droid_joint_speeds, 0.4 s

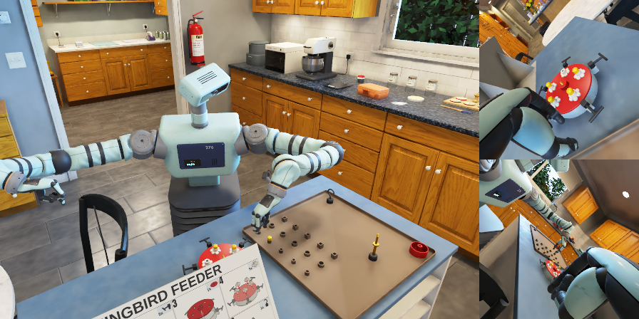R joints 57 83 -15 65 -87 135 56, 480 -411 201, 0 43 -90, -1 90 43, 0, tips 18 37 67, 15 40 105, 5 37 63. L joints 75 76 -46 113 110 -74 28, 528 184 96, 0 -1 -100, -67 75 0, 14, tips 13 -20 105, 13 -58 105, 5 -36 62. Torso joints 156. Base. Camera 1341 47 752, -89 8 -45, 9 100 -1

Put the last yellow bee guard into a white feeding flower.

[0.00, 0.00, 0.00, 0.00, 0.00, 0.00, 0.00, 1.00, 0.000, 0.000, 0.000, 0.000, 0.000, 0.000, 0.000, 0.000, 0.000, -0.43, 0.18, 0.22, -0.01, 0.52, 0.04, -1.15, 0.82, 0.000, 0.000, 0.000, 0.000, 0.000, 0.000, 0.000, 0.000, 0.000, 0.000, 0.000, 0.000, 0.000]
